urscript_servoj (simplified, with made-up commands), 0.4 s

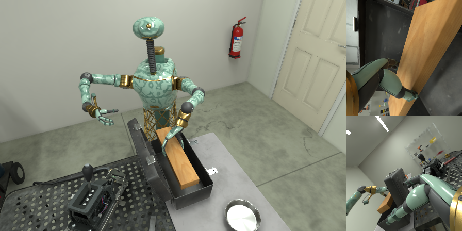R joints 138 64 26 104 47 -39 -41, 434 -136 224, -9 100 -3, 99 9 6, 81, tips 13 -10 103, 18 89 104, 3 90 105. L joints 106 31 91 50 102 62 126, 583 193 165, 40 24 -88, -47 88 3, 73, tips 13 -5 105, 18 -92 101, 4 -90 105. Torso joints 581. Camera 1246 292 905, -77 -12 -63, -12 99 -4
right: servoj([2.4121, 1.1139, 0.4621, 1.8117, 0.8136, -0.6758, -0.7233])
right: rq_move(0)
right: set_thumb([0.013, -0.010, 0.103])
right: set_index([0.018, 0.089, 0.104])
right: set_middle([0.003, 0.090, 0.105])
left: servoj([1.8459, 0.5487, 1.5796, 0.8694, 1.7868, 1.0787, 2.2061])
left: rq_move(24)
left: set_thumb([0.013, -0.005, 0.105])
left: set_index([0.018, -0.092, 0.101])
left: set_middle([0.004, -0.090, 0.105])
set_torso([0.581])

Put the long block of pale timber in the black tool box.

left: servoj([1.8105, 0.5814, 1.5525, 0.9550, 1.7510, 1.0128, 2.2598])
left: rq_move(71)
left: set_thumb([0.016, -0.046, 0.095])
left: set_index([0.017, -0.076, 0.105])
left: set_middle([0.004, -0.071, 0.106])
